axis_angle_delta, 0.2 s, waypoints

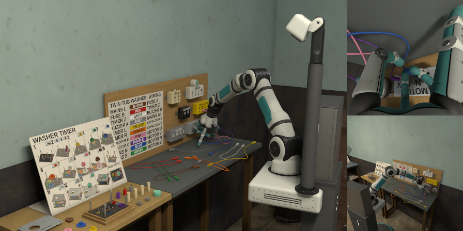R 628 -464 52, 42 -28 -87, 89 -5 45, 18, tips 0 -16 133, 111 -36 131, 10 14 132, -11 15 133, -110 -35 132. Base. Camera -268 1811 721, 42 -88 -22, -90 -43 0

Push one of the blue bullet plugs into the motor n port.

position: 0.3 -0.1 0.1; gripper: 1.7; thumb: 0.0 0.0 -0.1; index: 0.3 -0.1 -0.3; middle: -2.4 0.0 -1.3; ring: 2.4 -0.4 -1.5; little: -0.3 -0.1 -0.4
base: 0.0 0.0 0.0
